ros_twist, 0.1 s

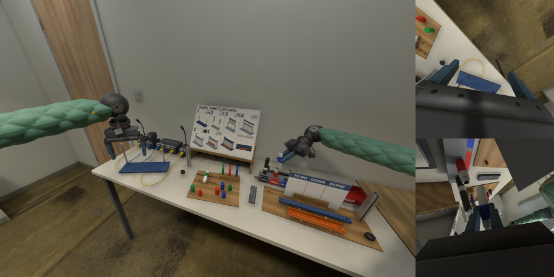R 645 -533 171, -2 80 -60, -99 8 15, 20. L 716 186 262, 0 0 -100, 0 100 0, 110. Base. Camera 150 -24 580, 88 -21 -44, -23 -97 0

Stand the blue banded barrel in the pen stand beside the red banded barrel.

right_twist: {linear: {x: -0.031, y: -0.148, z: -0.171}, angular: {x: 0.19, y: -0.25, z: 0.27}}
right_gripper: {position: 0.014}
left_twist: {linear: {x: 0.000, y: 0.000, z: 0.000}, angular: {x: 0.00, y: 0.00, z: 0.00}}
left_gripper: {position: 0.110}
cmd_vel: {linear: {x: 0.000, y: 0.000}, angular: {z: 0.00}}
